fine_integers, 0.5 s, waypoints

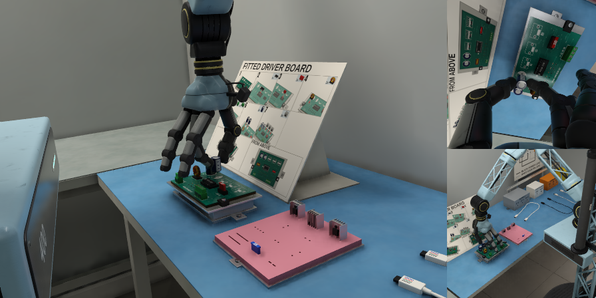R 472 447 864, 0 0 -100, -93 -38 0, 18, tips 0 -22 176, 30 110 167, 0 20 178, -30 110 167. Camera 210 -304 1098, 34 90 -27, 93 -37 -7
47176,44690,86410,26035,-17538,-2,1818,0,-2177,17587,3034,11025,16716,0,1971,17798,-3034,10995,16744

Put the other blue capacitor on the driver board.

47175,44691,86010,26004,-17587,23,393,0,-1876,17516,3034,10993,16736,0,1442,17646,-3034,10999,16739
